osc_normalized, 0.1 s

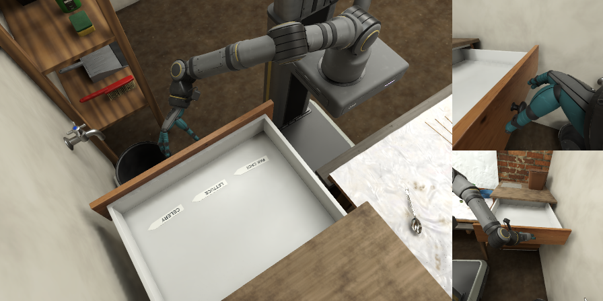R 15 -571 72, 73 -3 -69, -4 -100 0, 81, tips 13 -10 103, 18 89 104, 3 90 105. Camera 487 -638 941, -40 18 -90, 53 85 -7

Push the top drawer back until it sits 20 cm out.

[0.000, 0.000, 0.000, 0.000, 0.000, 0.000, -1.00, 0.000, 0.000, 0.000, 0.000, 0.000, 0.000, 0.000, 0.000, 0.000]
